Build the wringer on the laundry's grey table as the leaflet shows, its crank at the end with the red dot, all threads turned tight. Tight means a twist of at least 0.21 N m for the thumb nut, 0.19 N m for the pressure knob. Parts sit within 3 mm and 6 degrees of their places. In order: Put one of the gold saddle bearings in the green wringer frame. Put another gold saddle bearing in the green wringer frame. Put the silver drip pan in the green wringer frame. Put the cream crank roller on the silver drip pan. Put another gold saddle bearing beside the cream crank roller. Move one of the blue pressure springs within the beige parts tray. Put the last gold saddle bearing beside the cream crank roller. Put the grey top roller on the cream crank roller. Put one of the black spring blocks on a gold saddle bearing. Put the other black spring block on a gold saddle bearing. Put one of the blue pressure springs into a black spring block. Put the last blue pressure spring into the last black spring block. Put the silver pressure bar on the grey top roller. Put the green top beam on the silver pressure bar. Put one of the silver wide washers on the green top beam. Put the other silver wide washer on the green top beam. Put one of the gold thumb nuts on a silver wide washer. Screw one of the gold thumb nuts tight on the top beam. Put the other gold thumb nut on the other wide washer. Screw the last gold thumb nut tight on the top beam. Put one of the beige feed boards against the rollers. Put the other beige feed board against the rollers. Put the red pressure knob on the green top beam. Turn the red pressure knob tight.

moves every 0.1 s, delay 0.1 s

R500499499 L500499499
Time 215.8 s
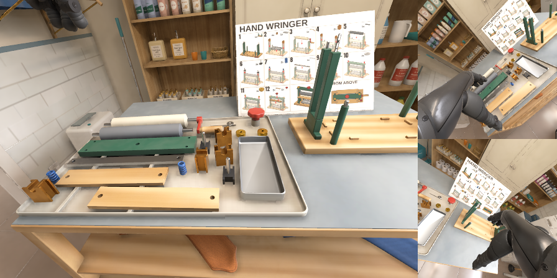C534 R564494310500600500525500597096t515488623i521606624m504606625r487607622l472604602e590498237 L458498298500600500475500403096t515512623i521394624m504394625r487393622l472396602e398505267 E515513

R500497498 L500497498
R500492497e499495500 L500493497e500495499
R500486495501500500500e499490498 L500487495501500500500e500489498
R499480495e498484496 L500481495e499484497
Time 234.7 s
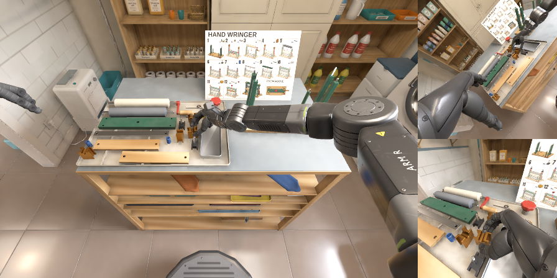C551 R487639375437577490484500599033t515523624i524571625m506571625r490540567l478539560e576568312 L400569313500600500466500406096t515512623i521394624m504394625r487393622l472396602e364553226 E500550

hold
R501499499
hold
hold
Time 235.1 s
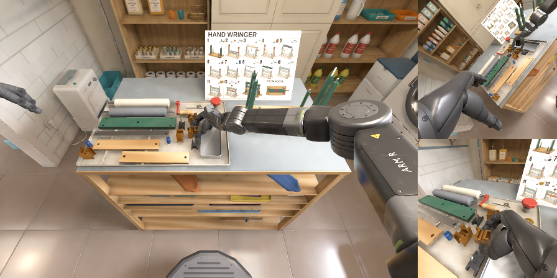C551 R487642376437577490484500599033t515523624i524571625m506571625r490540567l478539560e576570312 L400569313500600500466500406096t515512623i521394624m504394625r487393622l472396602e364553226 E500550

hold
R501499501t500504500i500496500m500495500
hold
R500498500t500504500i500496500m500495500
Rt500504500i500496500m500495500
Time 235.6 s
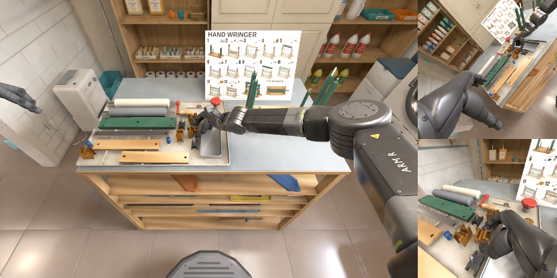C551 R487642376437577490484500599028t515525624i524568625m506567625r490540567l478539560e575570312 L400569313500600500466500406096t515512623i521394624m504394625r487393622l472396602e364553226 E500550

Rt500499500i500496500m500495500
R501499500i500496500m500495500
Ri500495500m500500499
Ri500495500m500501500
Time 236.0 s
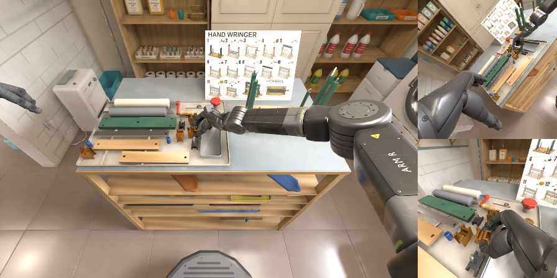C551 R487642376437577490484500599024t515525624i524564625m506563626r490540567l478539560e575570312 L400569313500600500466500406096t515512623i521394624m504394625r487393622l472396602e364553226 E500550

Rt500502500i499500500m500499500
Rt501513497i499496498m500493498r500500498l501500498
Rt502523493i498491496m499488495r500500497
R501499499t503529490i498487495m499486494l501500497
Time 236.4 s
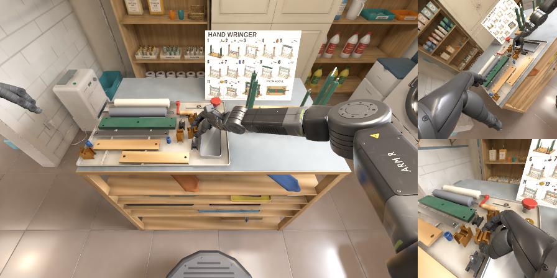C551 R487642376437577490484500599021t515526624i524562625m507562625r490540566l479539559e575570312 L400569313500600500466500406096t515512623i521394624m504394625r487393622l472396602e364553226 E500550

R502499499r500500497l501500497
R502499499i498487495r500500497
Rr500500497l501500498
Rr500500497l500500498
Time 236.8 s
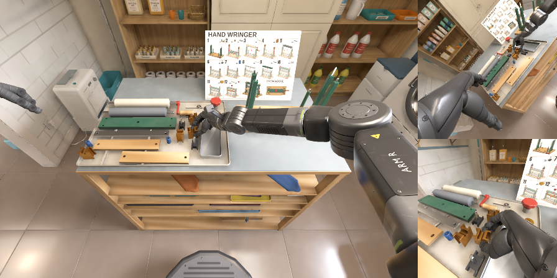C551 R487642376437577490484500599019t515527624i523561625m506561625r490540562l479539556e576570312 L400569313500600500466500406096t515512623i521394624m504394625r487393622l472396602e364553226 E500550

hold
R502490499500501500500r500501497l500500498
R504475498500502500500
R514464493500506501500r500501498l500501498
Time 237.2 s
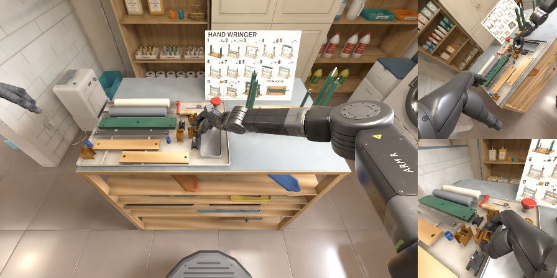C551 R487640375437577490485500599019t515527624i523561625m506561625r490540559l479539553e576570312 L400569313500600500466500406096t515512623i521394624m504394625r487393622l472396602e364553226 E500550

R531464486500511501500e547511481
R546470481500517500500r500501498e554518473
R552472481500520500500e550513471
R552473482501521501500r500501499l500501499e545505471
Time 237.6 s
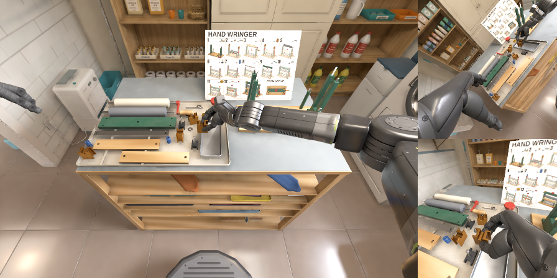C551 R500627371437577501502500600019t515527624i523561625m506561625r490541557l478540552e592573305 L400569313500600500466500406096t515512623i521394624m504394625r487393622l472396602e364553226 E500550

R551475483500520501500e539499473
R551476486500520500500t502527491r499502499l500501499e534495475
R552476489499520500500e530493476
R552477491499521500500e527490478
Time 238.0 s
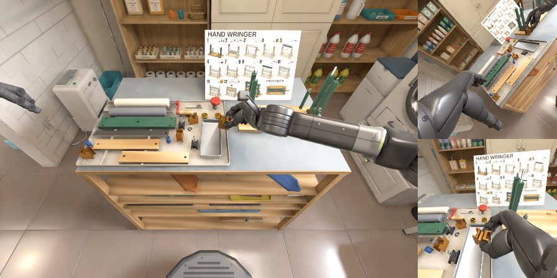C551 R520617366439577520530499595019t515527624i523561625m506561625r490543556l478542551e608573294 L400569313500600500466500406096t515512623i521394624m504394625r487393622l472396602e364553226 E500550

R551477494499521500500e523489480
R551476497500520500500e520487482
R552476501500520500500e518485483
R551477503499520500500
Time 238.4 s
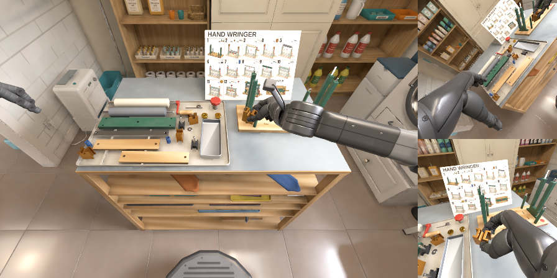C551 R540608365447577536555499583019t514527624i523561625m506561625r490543556l478542551e618569286 L400569313500600500466500406096t515512623i521394624m504394625r487393622l472396602e364553226 E500550

R551476506499521500500
R551477509499521500500
R551476512500521500500
R550476515500521500500e505488496
